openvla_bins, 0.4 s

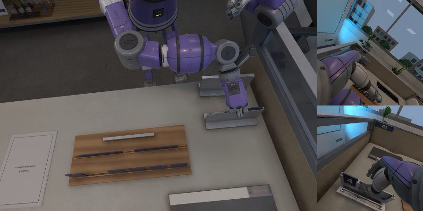R 293 4 660, 36 42 84, 8 88 -47, 25, tips 15 27 125, 24 67 125, 6 67 126, -10 40 66. L 108 -238 373, -72 69 8, -63 -70 35, 96, tips 15 12 123, 21 -106 124, 4 -106 125, -13 -107 122. Base. Camera 729, -7 -47 -88

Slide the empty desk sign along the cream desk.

127 141 144 129 135 124 65 128 128 128 128 128 128 128 128 128 128 128 128 128 128 128 128 128 128 255 128 128 128 128 128 128 128 128 128 128 128 128 128 128 128
